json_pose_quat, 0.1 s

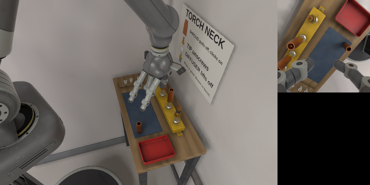R 529 -122 1091, 0 0 -100, -100 -4 0, 39, tips 0 -32 175, 30 124 157, 0 30 178, -30 124 157. Base. Camera 126 -442 1611, 47 50 -73, 71 -71 -3
{"arm": {"position": [0.529, -0.122, 1.091], "rotation": [0.002, 0.723, -0.691, -0.001], "gripper": 0.039, "thumb": [0.000, -0.032, 0.175], "index": [0.030, 0.124, 0.157], "middle": [0.000, 0.030, 0.178], "ring": [-0.030, 0.124, 0.157]}, "base": [0.000, 0.000, 0.000]}

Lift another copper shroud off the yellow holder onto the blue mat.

{"arm": {"position": [0.579, -0.127, 1.123], "thumb": [0.000, -0.031, 0.175], "index": [0.030, 0.125, 0.156], "middle": [0.000, 0.030, 0.177], "ring": [-0.030, 0.125, 0.156]}}
